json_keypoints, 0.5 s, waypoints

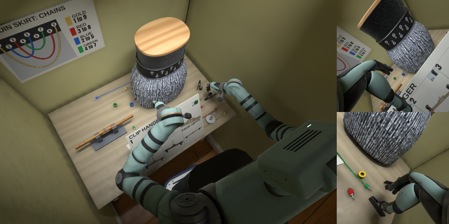R 517 -269 797, -2 -1 -100, 98 18 -2, 32, tips 13 16 105, 18 60 106, 3 61 106. L 429 126 1031, 0 0 -100, -100 0 0, 81, tips 13 10 103, 18 -89 104, 3 -90 105. Base. Camera 112 330 1890, 33 -26 -91, -45 -89 9
{"right": {"points": [519.4, -268.5, 916.9, 491.8, -274.1, 797.5, 542.7, -264.9, 796.5], "thumb": [12.7, 16.1, 105.0], "index": [17.7, 60.1, 105.6], "middle": [3.5, 60.8, 105.7]}, "left": {"points": [429.0, 125.8, 1151.1, 378.6, 125.9, 1031.2, 479.2, 125.8, 1031.0], "thumb": [12.7, 10.3, 103.3], "index": [17.8, -89.0, 104.3], "middle": [3.4, -89.5, 105.2]}, "base": [0.0, 0.0, 0.000]}

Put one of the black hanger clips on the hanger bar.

{"right": {"points": [522.1, -276.7, 882.6, 498.5, -281.1, 762.7, 545.4, -271.7, 762.6], "thumb": [12.7, 19.1, 104.8], "index": [17.7, 59.9, 105.4], "middle": [3.5, 60.1, 105.7]}, "left": {"points": [429.0, 126.0, 1151.0, 378.6, 126.0, 1031.0, 479.2, 126.0, 1031.0]}}
